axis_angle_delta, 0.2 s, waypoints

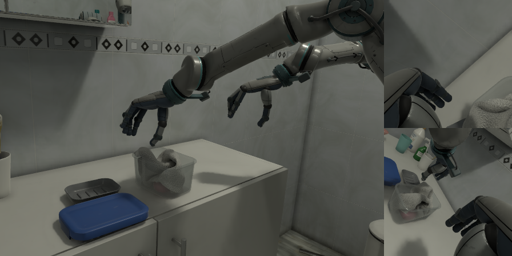R 522 107 995, 18 11 -98, 82 53 21, 70, tips 15 5 122, 21 90 123, 4 90 123, -13 91 120, -28 91 104. L 694 331 945, 13 26 -96, -98 -10 -17, 56, tips 15 -12 122, 21 -83 123, 4 -83 123, -13 -84 119, -28 -85 106. Camera 107 865 1167, 60 -76 -24, -77 -63 6

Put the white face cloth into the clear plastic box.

right position: 0.0 0.0 0.0; gripper: 7.0; thumb: 0.0 0.0 0.0; index: 0.0 0.0 0.0; middle: 0.0 0.0 0.0; ring: 0.0 0.0 0.0; little: 0.0 0.0 0.0
left position: 0.3 -0.8 -1.9; rotation: 0.16 0.03 0.99 6.1; gripper: 5.6; thumb: 0.0 0.0 0.0; index: 0.0 0.0 0.0; middle: 0.0 0.0 0.0; ring: 0.0 0.0 0.0; little: 0.0 -0.1 0.0
